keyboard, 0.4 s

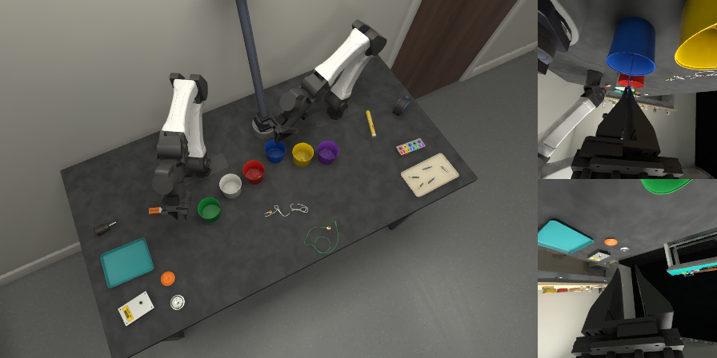R -283 1068 346, -1 73 -68, 100 5 5, 25. L 28 1125 655, -58 68 -44, 61 1 -79, 3. Camera 2033, 0 91 41, 100 0 0

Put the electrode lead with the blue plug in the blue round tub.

L> f11 l1 x3
